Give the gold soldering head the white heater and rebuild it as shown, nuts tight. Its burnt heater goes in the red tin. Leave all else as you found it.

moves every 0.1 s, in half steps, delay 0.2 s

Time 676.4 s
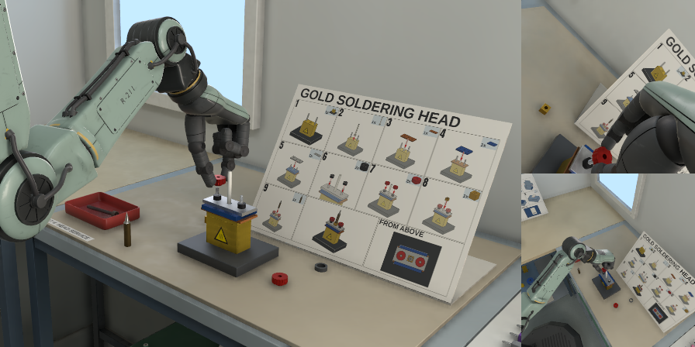C517 R486586517511599492564499577009t519536648i521575650m508554576r487552568e430562424

R500502500
R500506500
R499508497
R499508497
R500506500
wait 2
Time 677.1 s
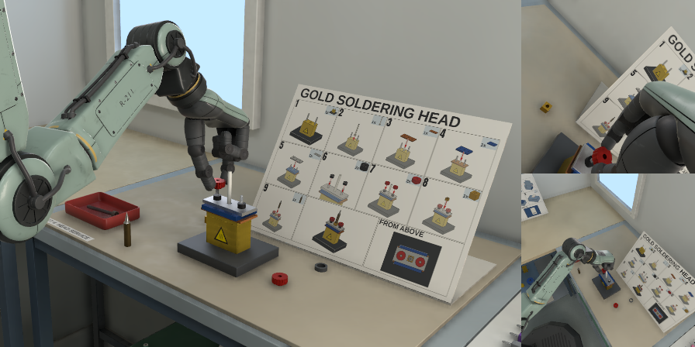C517 R485588517511599492564499577009t519536648i521575650m508554576r487552568e429562423

hold
R500506500
R500512500t501511497i502489497
Rt500504499i500496499
Rt500499500i500501500
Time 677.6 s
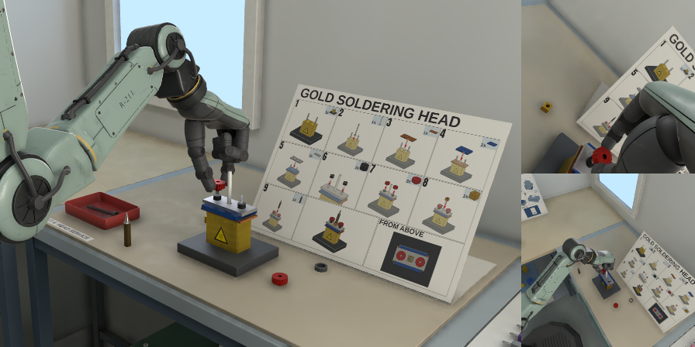C517 R485589517511599492564499577009t519536648i521575650m508554576r487552568e429562422

hold
Ri500501500
Rt500499500i500501500
Rt500497500i500503500
Rt500496500i499504500
Rt500497500m500499502r500499502
Rm500499506r500498506
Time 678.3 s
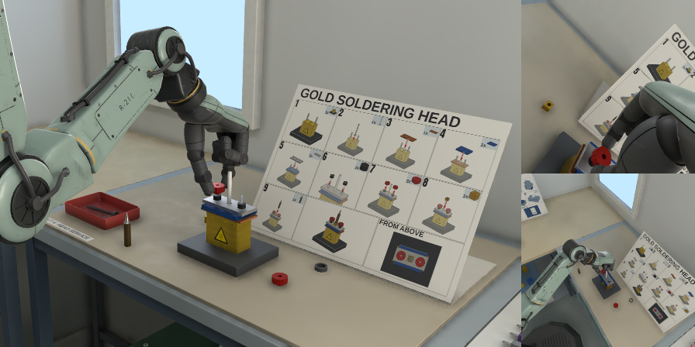C517 R485590517511599492564499577015t519532649i521579650m508554576r487552568e429562422

Ri500501500m500498509r500499506
Rm500500506r500499507
Rm499501504r500499506
Rm500500503r500498505
Rm500500503
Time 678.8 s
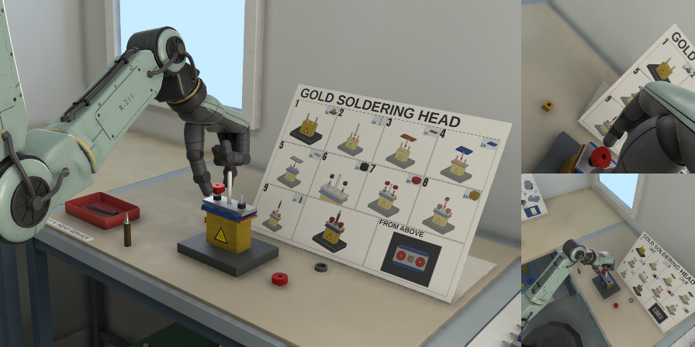C517 R485590517511599492564499577018t519530649i520582650m508553584r487550576e429562422

Rm500500503
hold
Rm500500502
R494502504497502497500
R488502508494502493500
R484502513491500490500
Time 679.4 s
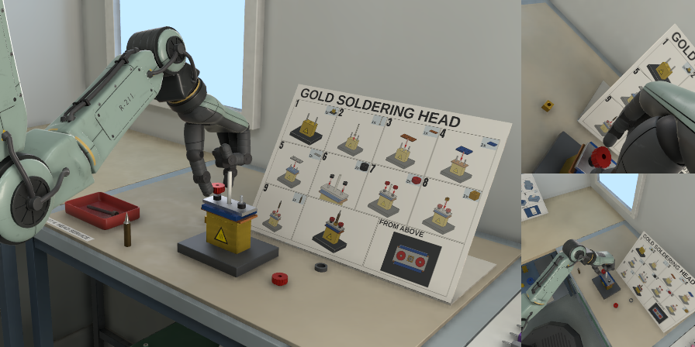C517 R485590517511599492564499577018t519530649i520582650m508553589r487548579e429562423

R483504515489500489500
R480504516488500486500
R480504516488500486500
R487502510492500492500
hold
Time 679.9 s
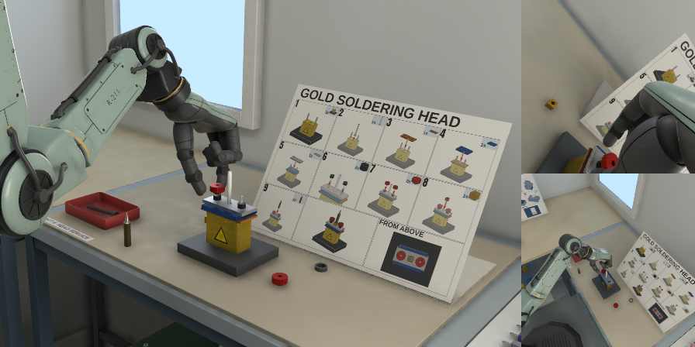C517 R481591520522596482565499576018t519530649i520582650m508552589r487548579e428562427

hold
Rt500501500i500498500
Rt500505500i500494500
hold
Rt500504500
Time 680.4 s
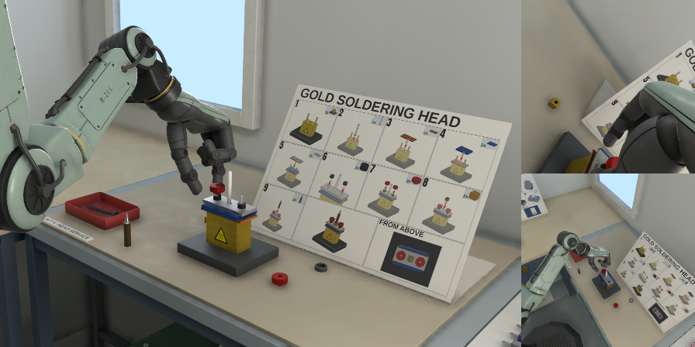C517 R480591521524595480565500576017t519531649i520581650m508552589r487548579e428562428

Ri500496499
Rt500507498i501492498m500500497r500500498
Rt500501500i500501500m499500500r500500501
Ri500503501r500500501
R499500497m500500502
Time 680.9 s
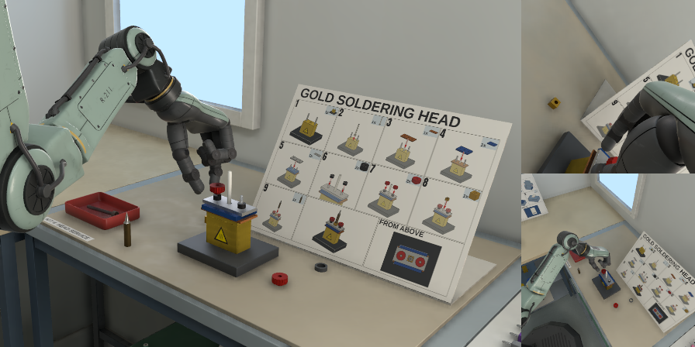C517 R480591521524595480565500576004t520539648i521572649m508553588r487548578e428562428

R500500489
R503500482
R515500476
R526500474
R528500469
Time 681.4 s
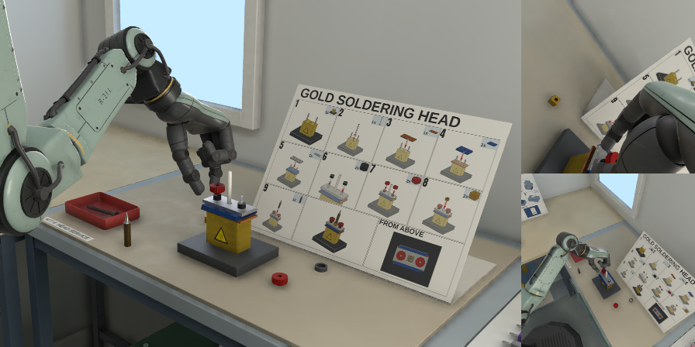C517 R481591518524595480565500576009t520537649i521576650m508553590r487548580e428562425

R523502466i499495499
R524502489i500492498
R523500518i500491498
R501500533i500496499
R479502535i500501500
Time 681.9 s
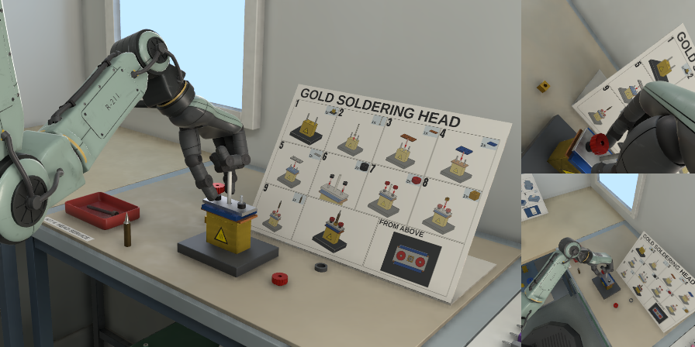C517 R488591514523595480565500576009t519536649i521576650m508553590r487548580e429562425

R477500538
R482498538t506507499
R476498510t506512498
R476500475t504513498
R497500462t501505499
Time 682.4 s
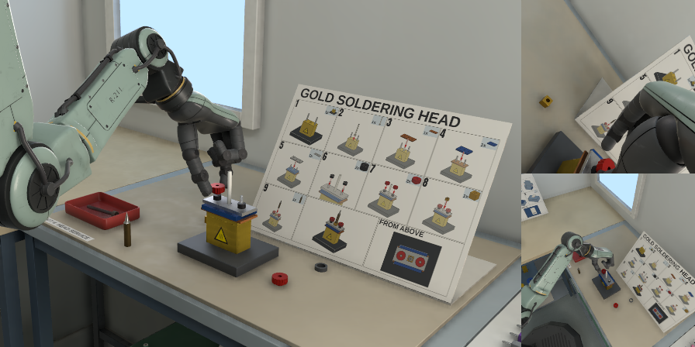C517 R483591522524595480565500576014t520531649i521576650m508553590r487548580e429561429

R519500465t499499500
R525500467
R522502468i500494499
R523502492t499499501i500491499
R523500518i500490499
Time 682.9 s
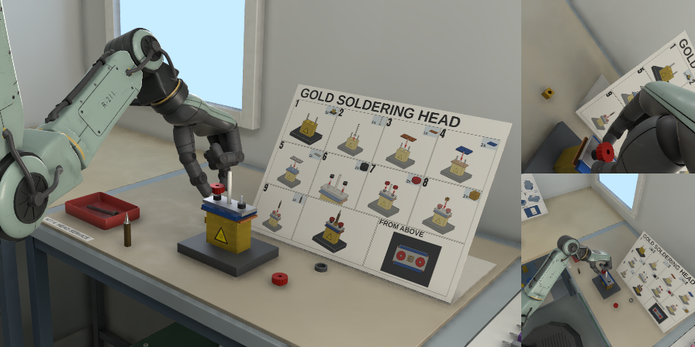C517 R485591514524595481564500576011t520537648i520583651m508553590r487548580e428563422

R502500531i500495499
R482500533i500501500
R477500538t502502499
R481498540t506506499
R476498511t507512498
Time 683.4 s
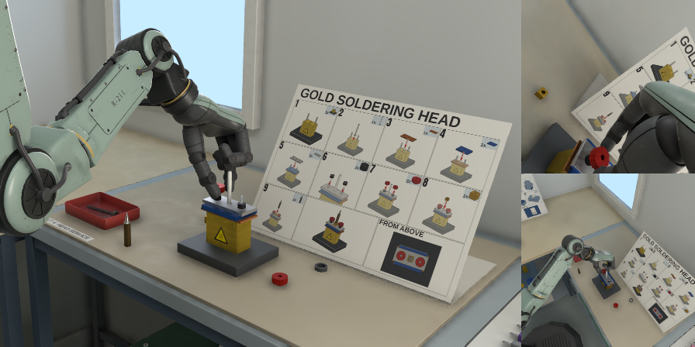C517 R486591519524595479565500576015t514529650i521574650m508553590r487548580e429562428

R476500475t504513497
R495502461t501506499
R519500465t499499500
R525500467t498497501
R522502468i500494499
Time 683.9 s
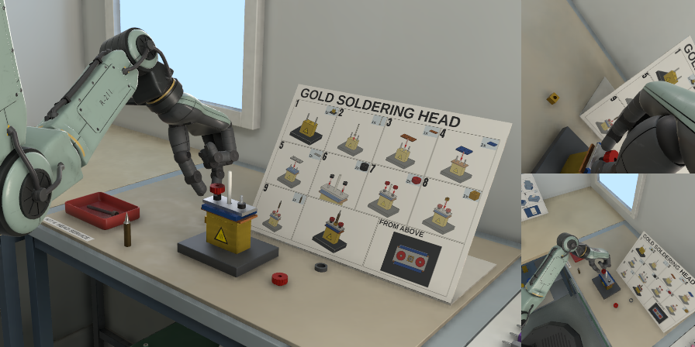C517 R482591517524595481564499577007t521539648i521579651m508553590r487548580e428562424

R524502490i500491498
R523500518i501490498
R501500533i500495499
R481500535i500501500
R477500538
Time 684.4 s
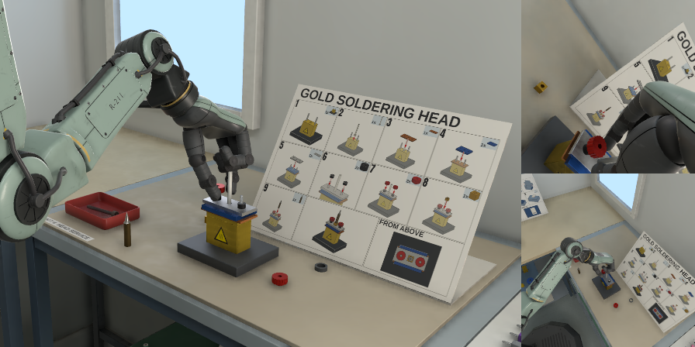C517 R488591516523595480565500576008t519536649i521574650m508553590r487548580e429562426

R481498540t506507499
R476498510t507512498
R477500473t505513498
R495502461t501505499
R518498467t499499500
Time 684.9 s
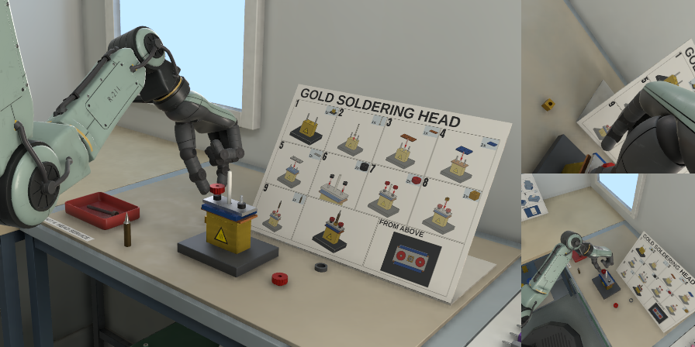C517 R482591521524595480565500576008t521537648i521575650m508553590r487548580e428562427

R525500467
R523502466t498498501
R524502490i500491499
R523500518i500490498
R501500533i500495499
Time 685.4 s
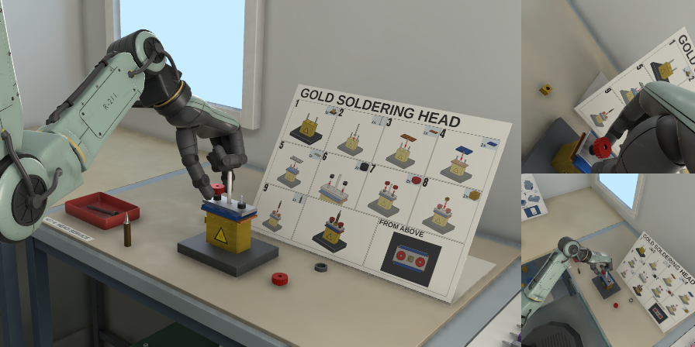C517 R486591513524595480565500576011t520537649i520581651m508553590r487548580e428562423

R481500535i500501500
R477500538
R481498540t506506499
R476498510t507512498
R476500475t505513497
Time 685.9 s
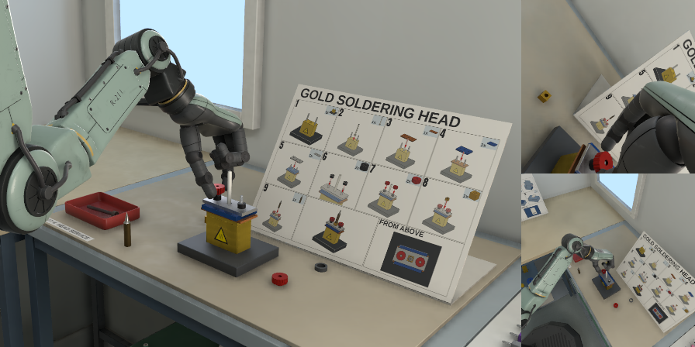C517 R485591521524595480565500576018t516526650i521575650m508553590r487548580e430561430

R495502461t501505498
R519498465t499499500
R525500467t498497501
R523502466
R520502484i500490499
